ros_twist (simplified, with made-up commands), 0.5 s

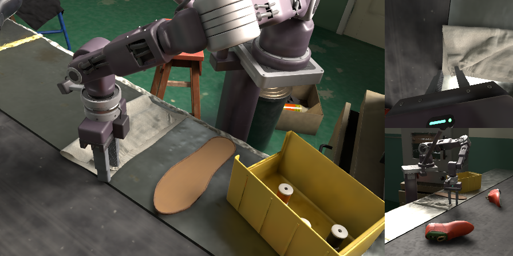R 199 -387 795, 3 4 -100, -86 51 -1, 35. Camera 756 -446 1380, -71 29 -64, 29 95 11

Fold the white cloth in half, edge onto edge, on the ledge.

twist: {linear: {x: 0.006, y: -0.003, z: -0.001}, angular: {x: 0.00, y: 0.00, z: 0.00}}
gripper: {position: 0.035}
